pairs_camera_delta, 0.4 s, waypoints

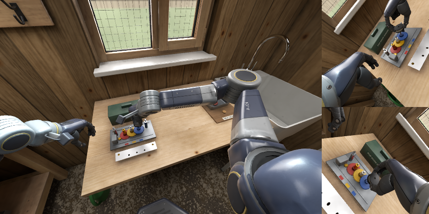R -118 78 569, 0 71 70, -63 -55 56, 26, tips 15 27 124, 23 68 125, 6 67 125, -10 43 56, -22 41 51. L -313 136 478, 1 72 69, -17 68 -71, 36, tips 15 -21 124, 24 -72 126, 6 -72 125, -10 -41 66, -21 -39 59. Base. Head -18 43. Camera 543, 0 -72 -69

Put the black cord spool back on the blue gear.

R: position x=+0 y=+6 z=+5 rotation rx=+2.5 ry=+0.0 rz=+0.0 grip=-15 thumb thumb_x=+1 thumb_y=+11 thumb_z=-3 index index_x=-1 index_y=-6 index_z=-1 middle middle_x=+1 middle_y=-6 middle_z=-2 ring ring_x=+0 ring_y=+0 ring_z=+0 little little_x=+0 little_y=+0 little_z=+0 | L: position x=+0 y=+0 z=+0 grip=-1 thumb thumb_x=+0 thumb_y=-1 thumb_z=+0 index index_x=+0 index_y=+1 index_z=+0 middle middle_x=+0 middle_y=+0 middle_z=+0 ring ring_x=+0 ring_y=+0 ring_z=+0 little little_x=+0 little_y=+0 little_z=+0
